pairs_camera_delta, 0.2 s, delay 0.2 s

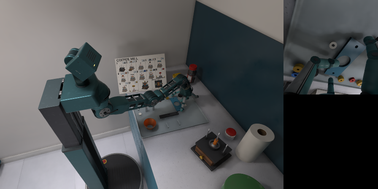R 323 61 1345, -10 75 65, -96 11 -27, 125, tips 0 17 132, 85 49 146, -85 49 146. Base. Camera 991, -4 -73 -68

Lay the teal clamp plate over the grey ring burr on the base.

position x=+1 y=+5 z=+5 rotation rx=+0.0 ry=+0.1 rz=-0.1 grip=-2 thumb thumb_x=+0 thumb_y=+0 thumb_z=-1 index index_x=-6 index_y=-3 index_z=+3 middle middle_x=+6 middle_y=-4 middle_z=+3 | base forward=+0 left=+0 turn_left=+0.0
